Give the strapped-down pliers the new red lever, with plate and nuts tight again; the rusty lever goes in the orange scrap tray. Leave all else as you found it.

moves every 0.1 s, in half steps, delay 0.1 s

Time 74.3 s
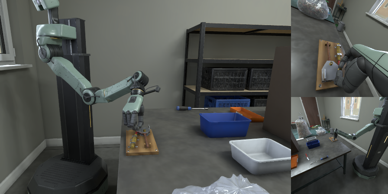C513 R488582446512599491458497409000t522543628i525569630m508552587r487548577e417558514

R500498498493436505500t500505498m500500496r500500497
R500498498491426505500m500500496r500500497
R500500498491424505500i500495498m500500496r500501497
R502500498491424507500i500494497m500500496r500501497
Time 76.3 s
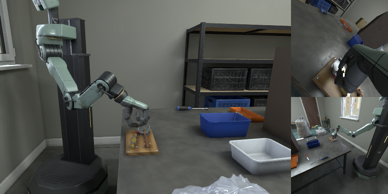C513 R490579445512599491594491533000t521544628i525568630m508554576r486551568e400559491

R500488500
R500492500
Rt502505499i501495498
hold
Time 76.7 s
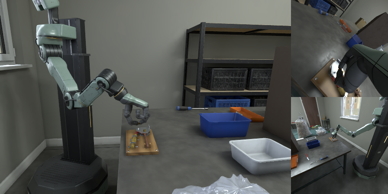C513 R490577445512599491594491532000t521544628i525568630m508554576r486551568e401558491

hold
hold
R497500510500500502500
R494500521502498504500
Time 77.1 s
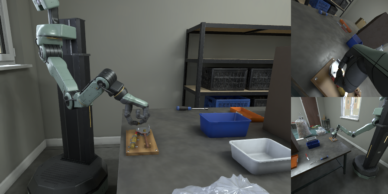C513 R490577445512599491594491532000t522544629i525568631m508554576r486551568e401558491

R490500537505494505500
R488500554505490507500
R488510566505490509500
R486522570507490511500
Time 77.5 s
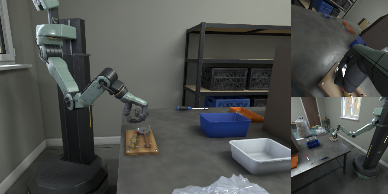C513 R488577452509599494594494535000t522544629i525568631m508554576r486551568e401560494

R487532562507490511500
R489538546505492507500
R493540529505494505500
R496538517
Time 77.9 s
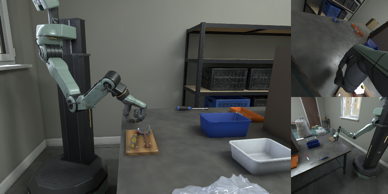C513 R485583467502600498591499542000t522544629i525568631m508554576r486551568e400565500

R499528506
R498520502
R498510500
R500504500
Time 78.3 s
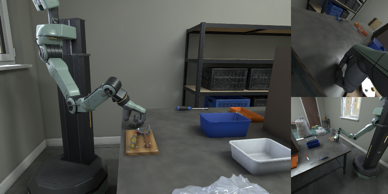C513 R484590469500600500590500543000t522544629i525568631m508554576r486551568e399568502

R500502498
hold
hold
Rt501504498i500496498
Rt500501499i500499499
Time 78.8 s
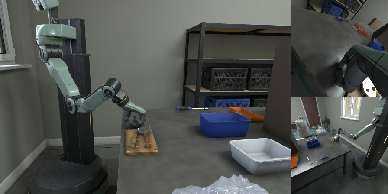C513 R484591469500600500590500543000t522543629i525568630m508554576r486551568e399568502

Rt500499500i500501500
hold
Rt500499500i500501500
Ri500502500
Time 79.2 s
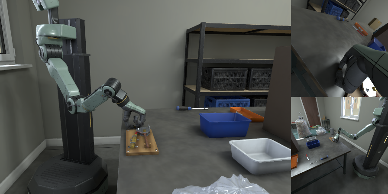C513 R484591469500600500590500543000t522542629i525568630m508554576r486551568e399568502

Rt500497500i499504500
Rt500495500i499507501m500499504r500499503
Rt501494500i499507501m500498508r501498507
Rm500498509r501497508
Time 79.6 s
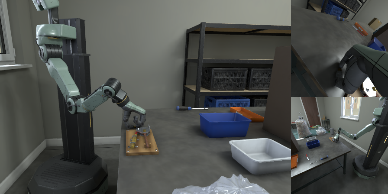C513 R484591469500600500590500543006t522538628i524573630m508553578r486551569e399568502

Rt501500500i499504501m500500508r501498508
R500498502t500502500m500500506
R500492500m500500503r500500503
R502482498500502500500i500500501m500500502
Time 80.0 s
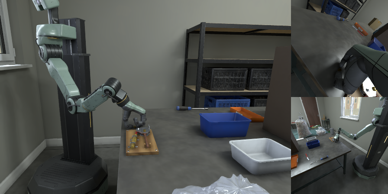C513 R484590469500600500590500543009t523537629i523577631m508552588r487548578e399568502

R503472496500504500500i500498500
R505466489500510502500i500497499r500500501
R506464481500518502500
R511464471500528504500
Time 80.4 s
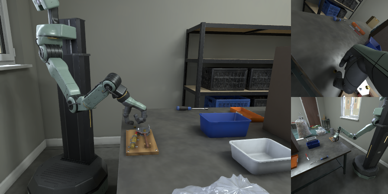C513 R485584467500600500593500538007t523538628i524576631m508552589r487548579e400566501

R516466462500536504500i500499500
R519474455500542504500
R522484449501548506500
R522490447501552506500
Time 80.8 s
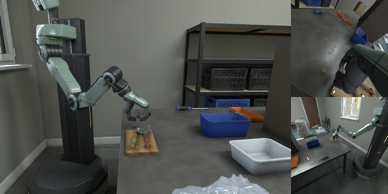C513 R488578458496600502599504510006t523538628i524575630m508552589r487548580e403562498

R522492445498552504500
R522494449498548504500
R520492453498544504500
R517494460498538504500
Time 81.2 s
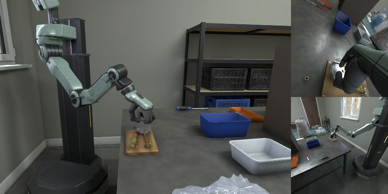C513 R493576448493600504597508476006t523538628i524575630m508552589r487548580e407556496

R514496468498530504500
R509498479498522502500
R505498487498514500500
hold
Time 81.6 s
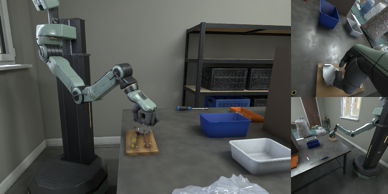C513 R496575441491599507588511454006t523538628i524575630m508552589r487548580e411551495

hold
R500500500
hold
Ri500499500
R500504500t500501500
R500512500t500503499i501496499m500500498r500501497
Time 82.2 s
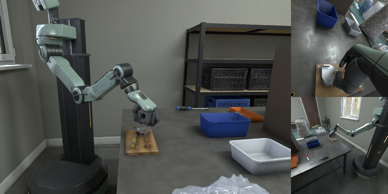C513 R496575440492599506587510451006t523538628i524575630m508552589r487548580e411551495

R500518500t500499500i500499500m500500501r499500500
R500522500t500501499i500498499m500501500r500500499
R498524500500498500500t500500501i500501501m500500502r500500502
R498524500
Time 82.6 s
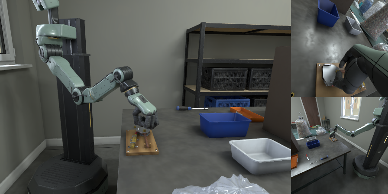C513 R496579440492599506587510452004t523539628i524572630m508552589r486548579e410553496

R500516500r500500501
R500508500
hold
hold
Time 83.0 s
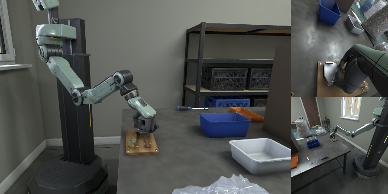C513 R496582440492599506587510452004t523539629i524573631m508552590r487549580e409554496

Rt500502500i500498500
R500500500500498500500t499505500i500495500
Ri500495500
R500500500500498500500t500504500i501495500
R500500500500498500500t500499500i501495500
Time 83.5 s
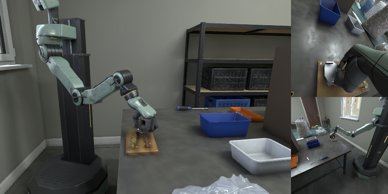C513 R496582440492599506588510453000t522543629i524569631m508552590r487549580e409554496

R500500500500496500500t500501498i500498498m500500499
Rt501505497i501495497m500500497r500500497
R498502500502494500500t501509495i501493495m500499496r500500496
R500500500502474498500m500500496
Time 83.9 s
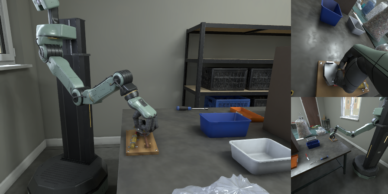C513 R496582440491599506589510455000t522543628i525568631m508552589r487549579e409554496

R500500500504454498500i502491495m500500496r500500497
R502500500506444497500m500500496r500500497
R502500502505442495500m500500496r500500497
R502500502505442495500t500508497m500500496r500500497
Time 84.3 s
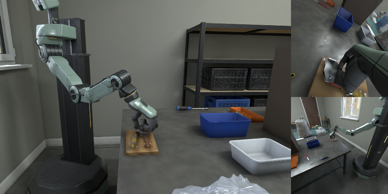C513 R496582440491599506599509489000t523544628i525568631m508552583r487549574e409549491

R502500502506448497500m500500496r500501497
R500500502504460498500
R500500502502470498500t501508497m500501497r500501497
R502502500502474498500
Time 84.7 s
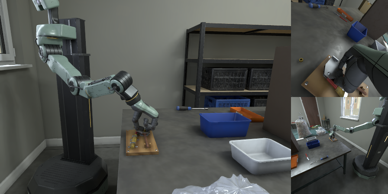C513 R497582440491599506597507522000t522544628i526567631m508552579r487549571e411537484

R502502500504474498500
R500502500502478498500m500501499r500501498
hold
R500502500500498500500
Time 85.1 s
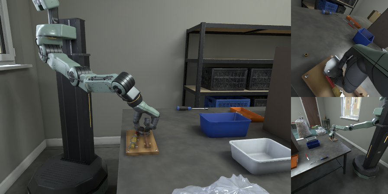C513 R497582440492600506591505542000t522543628i526567631m508553576r487550568e414524480

hold
hold
R500502500500502500500t501505498i500495497r500501500
R500502500500506502500t500501500i500499500r500501500
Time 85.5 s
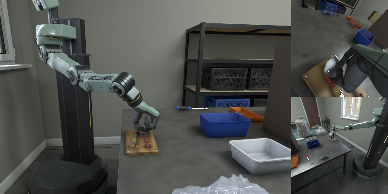C513 R497582440492600506591505542000t522543628i526567631m508554576r487551567e414523479

R500502500498516502500t500499500i500501500r500499500
R500502500498524502500r500499500
R500502500498528502500t500499500i500502500
R500502500496534502500t500499500
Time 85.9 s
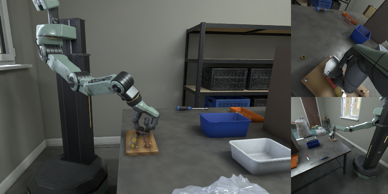C513 R497582440491599506595507529000t522542628i525568631m508554576r487551567e413531481

R498500500496542502500t500496500i500504500
R498500500496550502500t500495500
R498500500494552503500m500500501r500500501
R498500500494554503500t500500501i499502500m500499506r500499506
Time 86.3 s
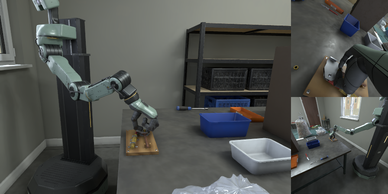C513 R496583440491599506600509496006t522538628i525572631m508554576r487551567e410544487

R498500500495562505500t500502500
R498500500493572505500m500499506r500499506
R498500500493576505500m500500504
R498500502493578505500
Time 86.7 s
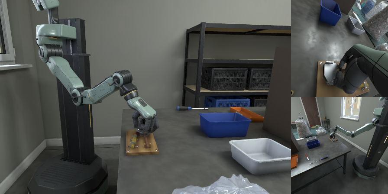C513 R496582440492599506588510454005t522539628i525573631m508553582r487549573e409554496

R498500502493580507500
R498500502493580507500
R498500502493578507500
R498500504493576507500
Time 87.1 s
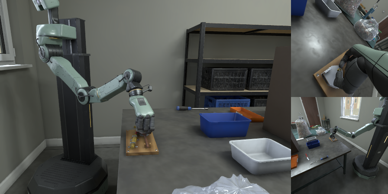C513 R495582440493600507539509408005t522539628i524573630m508553585r487549575e414554503

R498500502493570507500
R498500502493562507500r500500501
R500498502497540504500
R500498502498516502500
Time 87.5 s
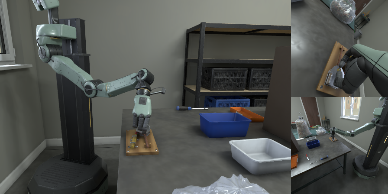C513 R495582441492600506490505401005t522539628i524573631m508553585r487549575e423544506

Rm500500502r500499501
Rm500500503r500499502
Ri499499500m500500504r500499504
R500500500500498500500t500504501i500495500r500500503
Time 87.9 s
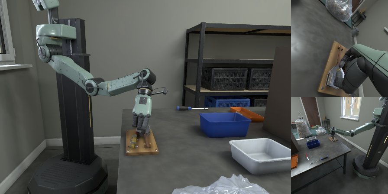C513 R495582441492600506486504401005t522539628i524573631m508553587r487548577e425542507

hold
R500500500502496500500t500504500i500496500
R500500500502494500500t500501499i500498499
R500500500502478500500t501506496i501493496m500500498r500500498
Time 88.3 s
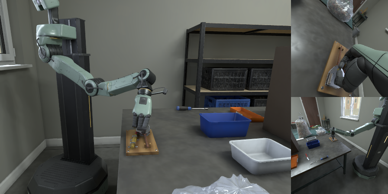C513 R495582441492599506488505401000t522543629i524569631m508553589r487548580e425542506

R500500498504458498500t502511494i503488493m500500496r500500496
R500500498505440495500
R502500498505428495500i502488494m500500496r500500496
R504502498505424495500t501510496i501489494m500500496r500500497
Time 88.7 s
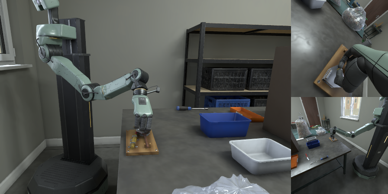C513 R495582440491599506525508403000t523544628i526568630m508553585r487548576e419550506

R502502500507422495500t501509496i501490495m500500496r500500497
R502502500507422495500t501508496i501491495m500500496r500501497
R504502500507422495500t501506497i501492496m500500496r500501497
R502502500507422495500t501505498i501493497r500501497
